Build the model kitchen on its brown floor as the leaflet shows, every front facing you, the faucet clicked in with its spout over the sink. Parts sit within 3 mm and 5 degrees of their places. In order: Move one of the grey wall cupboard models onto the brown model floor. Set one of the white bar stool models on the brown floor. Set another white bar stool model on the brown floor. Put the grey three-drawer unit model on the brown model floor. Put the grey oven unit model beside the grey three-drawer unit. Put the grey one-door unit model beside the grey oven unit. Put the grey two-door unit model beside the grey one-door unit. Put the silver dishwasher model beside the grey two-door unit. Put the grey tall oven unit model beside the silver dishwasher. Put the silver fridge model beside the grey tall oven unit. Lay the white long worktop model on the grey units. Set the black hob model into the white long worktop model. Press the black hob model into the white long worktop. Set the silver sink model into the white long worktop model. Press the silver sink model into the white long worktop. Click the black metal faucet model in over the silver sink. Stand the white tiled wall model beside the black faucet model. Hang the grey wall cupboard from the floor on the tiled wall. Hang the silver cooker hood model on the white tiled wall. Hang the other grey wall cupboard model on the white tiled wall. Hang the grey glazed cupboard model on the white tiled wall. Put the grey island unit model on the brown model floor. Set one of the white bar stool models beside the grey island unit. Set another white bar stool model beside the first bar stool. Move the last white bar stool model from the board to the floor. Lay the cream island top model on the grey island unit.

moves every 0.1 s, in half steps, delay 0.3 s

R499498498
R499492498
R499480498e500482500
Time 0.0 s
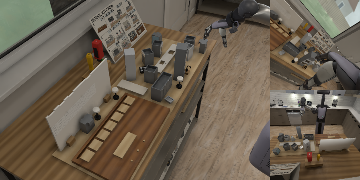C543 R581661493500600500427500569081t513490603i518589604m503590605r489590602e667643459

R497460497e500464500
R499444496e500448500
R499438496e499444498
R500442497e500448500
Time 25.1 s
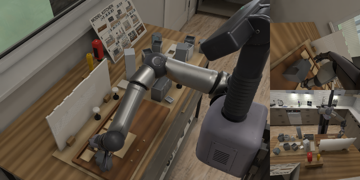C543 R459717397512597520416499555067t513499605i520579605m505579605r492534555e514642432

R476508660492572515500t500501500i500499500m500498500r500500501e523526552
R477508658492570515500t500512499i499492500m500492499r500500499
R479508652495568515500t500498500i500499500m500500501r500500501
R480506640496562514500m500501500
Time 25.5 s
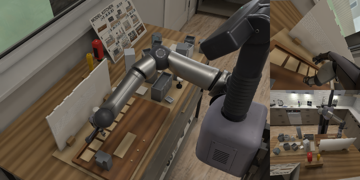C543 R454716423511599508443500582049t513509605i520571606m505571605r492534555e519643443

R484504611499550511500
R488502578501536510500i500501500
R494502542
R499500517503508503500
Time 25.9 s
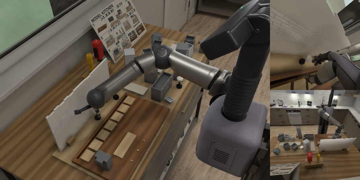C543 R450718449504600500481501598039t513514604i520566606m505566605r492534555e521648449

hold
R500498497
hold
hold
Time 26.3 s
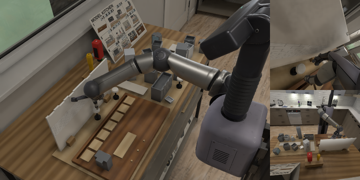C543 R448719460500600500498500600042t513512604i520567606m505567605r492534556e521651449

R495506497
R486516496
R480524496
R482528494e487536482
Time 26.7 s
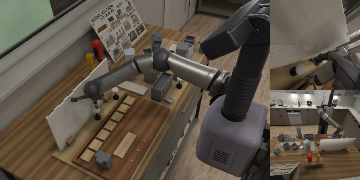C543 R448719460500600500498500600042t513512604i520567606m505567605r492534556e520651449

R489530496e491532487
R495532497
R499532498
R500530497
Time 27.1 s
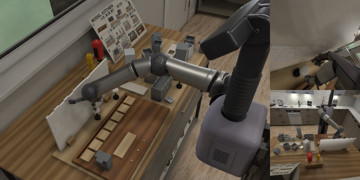C543 R445722460500600500498500600042t513512604i520567606m505567605r492534556e518655445

R500520497
hold
hold
Rt500504500i500496500m500496500
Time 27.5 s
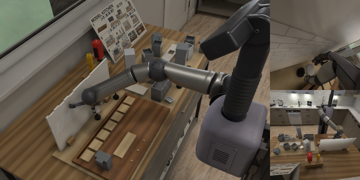C543 R445728460500600500498500600042t513512604i520567606m505567605r492534556e517659444

Rt500505500i500495500m500495500
R502498499i500495500m500495500
Rt500504500i500494500m500495500
Rt500504500i500494500m500495500
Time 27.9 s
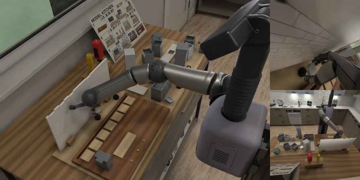C543 R444729460500600500498500600039t513514604i520565606m505566605r492534556e517660443

Rt500504500i500494500m500495500
Rt500499500i500498500m500498500
R502500499t500505499i500497499r500500499
Rt500511497i499495498m500496498r500500498
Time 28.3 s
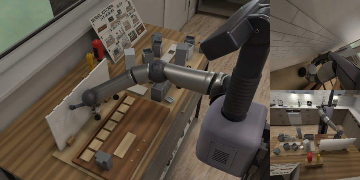C543 R444729460500600500498500600029t513518605i520559606m505560605r492534556e517660443

Rt501516496i499493498m500495498r500500497
Rm500494498
Rt501514497i499492498m500493498r500500498
Rr500500498
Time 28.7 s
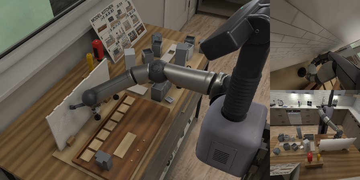C543 R444730460500600500498500600027t513519604i520557605m505559605r492534554e517660443

Rr500500498
hold
Rr500500498
hold
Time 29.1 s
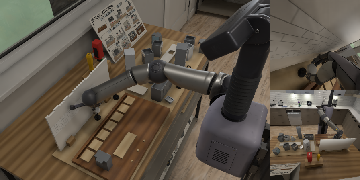C543 R444730460500600500498500600026t513519604i520557605m505559605r492534552e517660443

hold
Rr500501498
hold
R502498496
hold
Rt502514497r500501499
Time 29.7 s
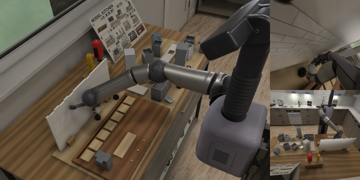C543 R444730460500600500498500600026t513519604i520557605m505559605r492535548e517660443

hold
hold
R502480499
R502464499
R503456500500498500500
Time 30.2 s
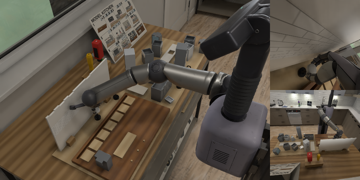C543 R445730459500600500498500600026t513519604i520557605m505559605r492536547e517660443

R507462499500496500500
R513470502500492500500
R515474505500492500500
R519478507500490500500
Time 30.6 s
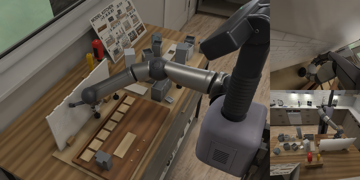C543 R445725460500600500497500600026t514519604i520557605m505559605r492536547e518656445

R522482507500488500500
R524486506500486500500e528484536
R525490508500486500500
R528492508499486498500
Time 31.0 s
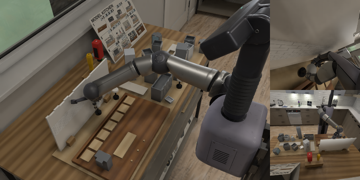C543 R447721461500600500492500600026t514519604i520557605m505559605r492536547e521651450

R532490510500482500500
R550490513500472500500
R572490517500458500500
R597492515499444498500
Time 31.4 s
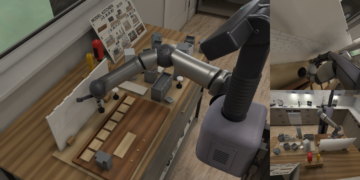C543 R451719462500600500484500599026t514519604i520557605m505559605r492536547e525649455

R615494505499434498500e631474583
R622494486500428500500
R622494464500426500500
R615494447500428500500
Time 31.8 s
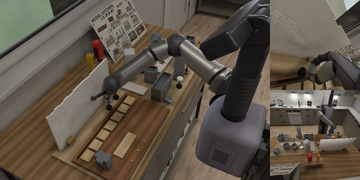C543 R462718465500600500463500593026t514519604i520557605m505559605r492536547e538644465

R603498439502434499500
R578508447500450497500
R550520463500466497500
R524524479t500514497
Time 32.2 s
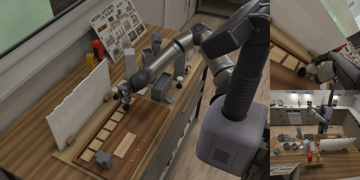C543 R483717462500600501427499568026t514519604i520557605m505559605r492536547e562641476

R508524491
R502520496
R499516498
R500512500
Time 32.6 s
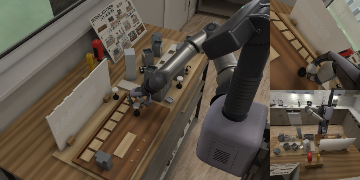C543 R494719455500600502412500548026t513519604i520557605m505559605r492536547e573643479

R500512500
R502512499
R500510497
hold
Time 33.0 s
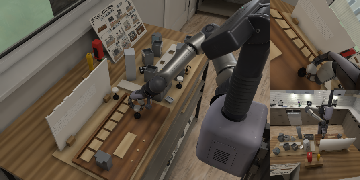C543 R494723454501600501412500548026t513519604i520557605m505559605r492536547e572645479

hold
hold
R499498498
hold
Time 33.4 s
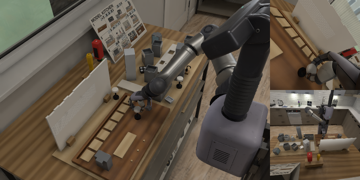C543 R494725454501600501412500548026t513519604i520557605m505559605r492536547e571645479

Rt501507499i500496499m500497499
Rt501500500i500499500m500499500
Rt500499500i500502500m500502500
Rt500498500i500503500m500503500
Rt500497500i500504500m500504500
Rt500493500i500508500m500507500r500499502
Rt500495500r500499504
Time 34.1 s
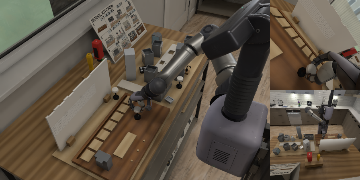C543 R494725455501600501412500548029t513517605i520558605m505559605r492536547e571645479

Rr500498505
Ri500502500r500499505
Ri500501500r500499504
Rr500500503
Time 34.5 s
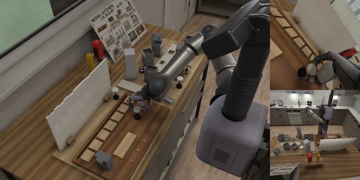C543 R494725455501600501412500548041t513512605i520565605m506566605r492535549e571645479

Rr500500502
hold
hold
hold
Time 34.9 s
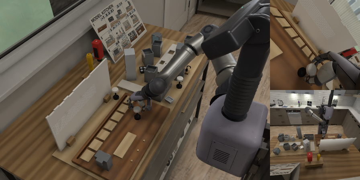C543 R494725455501600501412500548044t513511604i520567605m506567605r492534555e571645479

hold
hold
R499500498
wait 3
R500478497
R497460500500502500500t500497500i500503500m500503500
R487452519500516503500
R474460540500532500500
R458476565500550500500e465490493
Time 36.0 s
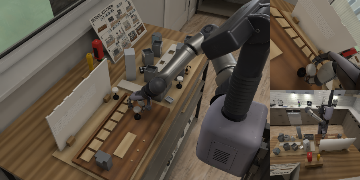C543 R494723455501600501412500548044t513511604i520567605m506567605r492534555e571645479

R447488579500562500500e448498492
R442498589500570500500e433498486
R441502592500572500500e428502483
R442502589501570502500
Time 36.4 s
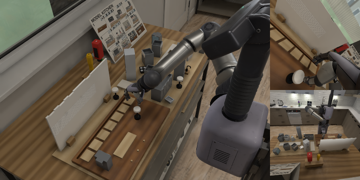C543 R489717462501600501424500565049t513509604i520570605m506570605r492534555e570642478

R443504588501570502500
R445502584501566502500
R451504578501560502500
R461502559501548502500
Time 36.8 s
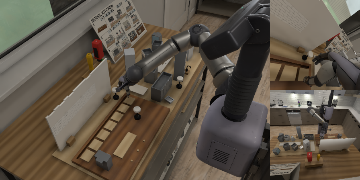C543 R479717479501600500458500591049t513508604i520570605m506570605r492534555e558642475

R472500542501534502500
R487498522501520502500
hold
hold
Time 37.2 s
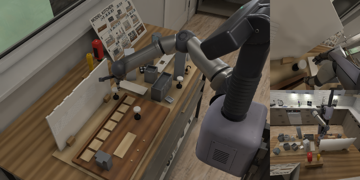C543 R470718491500600500491500600049t513508604i520570605m506570605r492534555e545645470

hold
hold
R492506499
R484516500
R480524498502500499500
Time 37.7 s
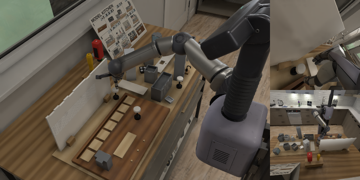C543 R469718494500600500497500600049t513508604i520570605m506570605r492534555e541647469

R482528497
R489530499
R496534498e486528496
R499532498
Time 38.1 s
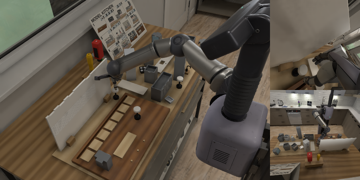C543 R467721494500600500497500600049t513508604i520570605m506570605r492534555e539648467

R499530496
R499518496
R500508497
hold
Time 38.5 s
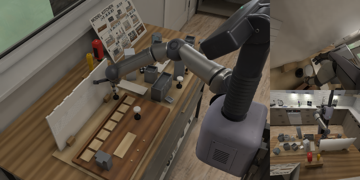C543 R466727494501600501497499600049t513508604i520570605m506570605r492534555e536653466

Rt500505500i500496500m500496500
Rt500506500i500495500m500495500
Ri500495500m500495500
Rt500504500i500495500m500495500
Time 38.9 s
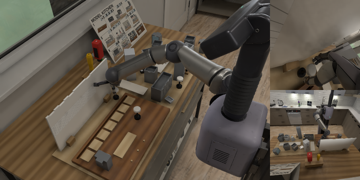C543 R465729494500600501497499600049t513508604i520570605m506570605r492534555e536654466

Rt500504500i500495500m500495500
R500498497t500504500i500495500m500495500
Rt500504500i500495500m500495500
Rt499504500i500495500m500495500
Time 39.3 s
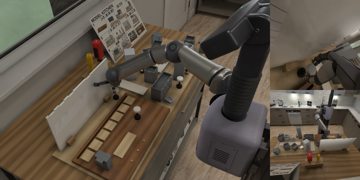C543 R465729494500600501497499600038t513514605i520565605m506565605r492534555e536654466

Rt499501500i500495500m500495500
Ri500499500m500499500
Rt501508498i499498499m500498499r500500499
Rt502514497i499496499m500496498r500500498
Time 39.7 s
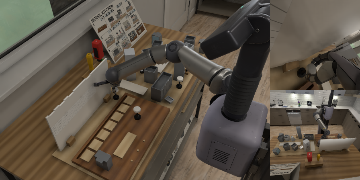C543 R465729494500600501497499600029t513517605i520559606m506559605r492534555e536654466

Rt502516496i499494498m499494497
Rt501514497i499493498r500500497
Rt501514497i499492498m500492498
Rm500493498r500500498
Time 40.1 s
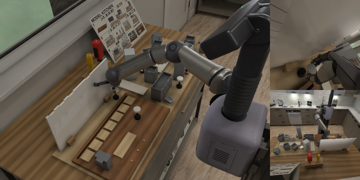C543 R465729494500600501497499600027t513518604i520558605m506559605r492534554e536654466

Rr500500498
hold
Rr500500498
hold
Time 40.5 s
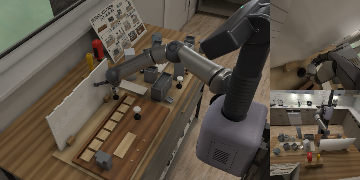C543 R465729494500600501497499600026t513519604i520558605m505558605r492534552e536654466

Rr500501498
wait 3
R502498496t500514497r500501499
hold
R502496496
hold
hold
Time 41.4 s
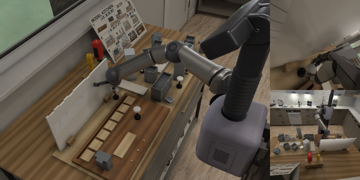C543 R465730494500600501497499600026t513519604i520558605m505558605r492535548e536654466

R500480497
R505460496
R521440488500492500500
R546432474500484500500e564450535
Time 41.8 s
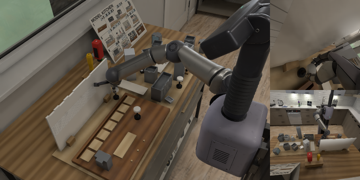C543 R465729494500600501497499600026t513519604i520557605m505558605r492536547e536654466

R579446457502470499500e598448548
R605466442502460499500e623460553
R623486432502452499500
R626492429500450500500
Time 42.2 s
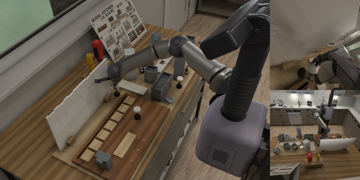C543 R468721492500600501493499600026t513519604i520557605m505558605r492536547e541648468

R620496432500452500500
R606498439500458500500
R578508452502470499500
R547518468502482499500
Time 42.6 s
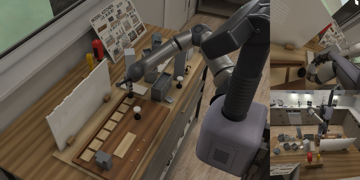C543 R488717483500600502468498595026t512519604i520557605m505558605r492536547e563642477

R521524485500490497500
R508524494499496498500
R503520497
R500516497
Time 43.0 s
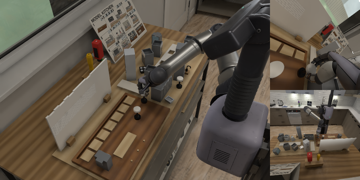C543 R503719474499600503449497586026t512519604i520557605m505558605r492536547e580645479

R500512497
R499512498
R499510498
R499508498
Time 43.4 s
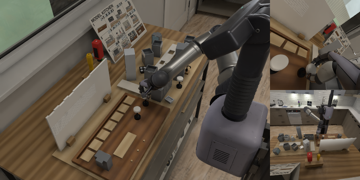C543 R504722473500600502448498585026t512519604i520557605m505558605r492536547e580646480

hold
R500502497
hold
hold
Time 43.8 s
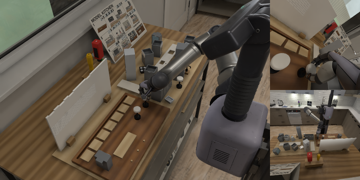C543 R504724473500600502448498585026t512519604i520557605m505558605r492536547e579647480

hold
hold
hold
R499500498
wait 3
R500498500t501511498i499495499m500495499
Rt500504500i500498500m500498500
Rt500499500i500501500m500501500
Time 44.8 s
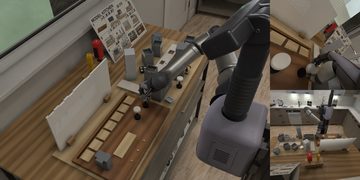C543 R504725473500600502448498585026t512519604i520557605m505558605r492536547e579647480

Rt500498500i500502500m500502500
Rt500497500i500503500m500503500
Rt500496500i500504500m500504500
Rt500494500i500507500m500507500r500499504
Rt500496500i500506500r500498505
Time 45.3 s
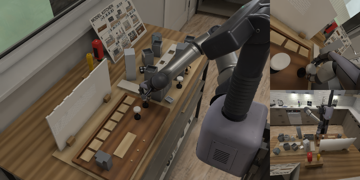C543 R504725474500600502448498585030t512517605i520559605m505560605r492536547e579647480

Ri500505500r500498505
Rr500499505
Ri500501500m500501500
hold
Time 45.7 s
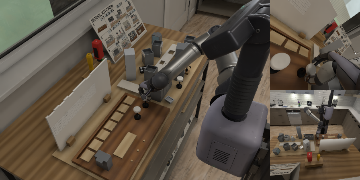C543 R504725474500600502448498585042t512512605i520566605m505566606r492534551e579647480

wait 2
R500480497
R500458500500502500500t500496500i500504500m500504500e520498499
R503426513500512500500t500488500i500512500m500512500
R509402529500524500500t500488500i500512500m500512500
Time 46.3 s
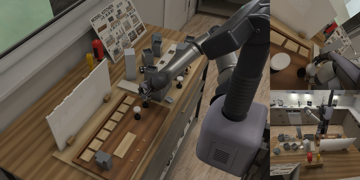C543 R504725474500600502448498585044t512511605i520567605m505568606r492533555e579647480

R515382545500538500500
R518374558500546500500
R519378560499548498500
R517390557499546498500
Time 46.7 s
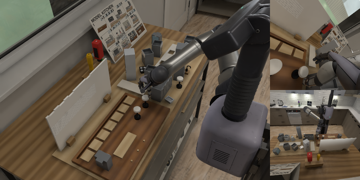C543 R505714476500600502453498588062t512502605i520577606m505577606r492533555e583645479

R513412544499538498500
R509436532500528500500
R506462516
hold
